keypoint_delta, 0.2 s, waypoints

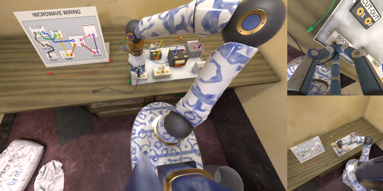R -31 529 390, 0 100 0, 95 0 31, 0, tips 0 -4 147, 5 6 147, -9 6 147. Base. Head -7 66. Camera 1455, 0 91 41, 100 0 0

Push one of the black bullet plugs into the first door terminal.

R501503497495500497504500500t500507496i493493496m509493495 B500499500
